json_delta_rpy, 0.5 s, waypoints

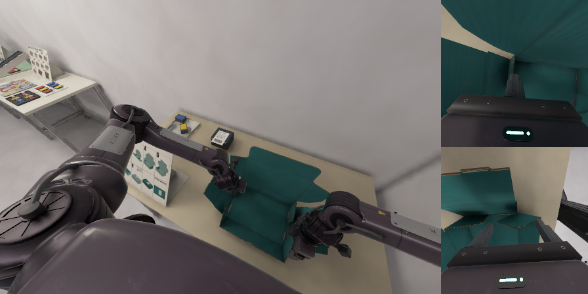R 330 -169 107, 0 0 -100, -100 1 0, 94. L 451 101 91, 41 -14 -90, 0 -99 15, 0. Base. Head 26 49. Camera 124 33 746, 59 29 -75, 43 -90 0

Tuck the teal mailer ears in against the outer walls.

{"right": {"position": {"x": 41.7, "y": 1.2, "z": -2.0}, "rotation": {"roll": 0.0, "pitch": 0.0, "yaw": -0.3}}, "left": {"position": {"x": 1.0, "y": 1.4, "z": -3.6}, "rotation": {"roll": 0.1, "pitch": 0.1, "yaw": 0.0}}, "base": {"forward": -0.1, "left": 0.0, "turn_left": 0.0}}
